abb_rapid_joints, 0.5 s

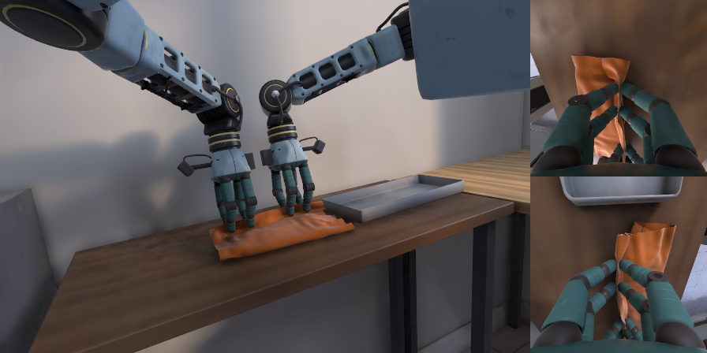R joints 89 10 -110 72 -73 75 66, 465 -14 40, -21 3 -98, -97 15 21, 0, tips 19 -8 132, 19 7 133, -19 6 133, -19 -9 132. L joints 90 24 -111 80 -78 78 44, 474 111 38, -21 3 -98, 97 -16 -21, 0, tips 19 9 132, 19 -7 132, -19 -8 132, -19 8 132. Torso joints 643. Base. Camera -17 326 216, 85 -49 -18, -51 -85 -11
T_ROB_R: MoveAbsJ [88.7,10.2,-109.9,71.8,-73.1,75.1,66.1], vmax, fine, tool0;
T_ROB_R: g_MoveTo 0.0;
T_ROB_R: Set_thumb [18.6,-7.9,132.2];
T_ROB_R: Set_index [18.6,7.3,132.8];
T_ROB_R: Set_middle [-18.6,6.2,132.9];
T_ROB_R: Set_ring [-18.6,-9.4,132.3];
T_ROB_L: MoveAbsJ [89.8,23.9,-110.8,80.1,-77.7,77.7,44.0], vmax, fine, tool0;
T_ROB_L: g_MoveTo 0.0;
T_ROB_L: Set_thumb [18.7,9.0,131.8];
T_ROB_L: Set_index [18.6,-6.7,132.1];
T_ROB_L: Set_middle [-18.6,-7.7,131.6];
T_ROB_L: Set_ring [-18.6,8.2,131.8];
Set_torso [643.4];
Set_base [0.0,0.0,0.0];

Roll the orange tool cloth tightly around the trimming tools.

T_ROB_R: MoveAbsJ [88.2,9.5,-109.7,69.5,-72.9,75.6,64.6], vmax, fine, tool0;
T_ROB_R: g_MoveTo 0.4;
T_ROB_R: Set_thumb [18.6,8.7,123.6];
T_ROB_R: Set_index [18.6,-17.4,119.0];
T_ROB_R: Set_middle [-18.6,-18.5,119.1];
T_ROB_R: Set_ring [-18.6,14.0,119.4];
T_ROB_L: MoveAbsJ [89.5,22.9,-110.5,78.1,-77.6,77.8,43.1], vmax, fine, tool0;
T_ROB_L: Set_thumb [18.7,-6.8,123.9];
T_ROB_L: Set_index [18.6,16.2,120.0];
T_ROB_L: Set_middle [-18.6,12.8,120.2];
T_ROB_L: Set_ring [-18.6,-13.7,120.3];
Set_base [-0.1,-0.2,0.0];
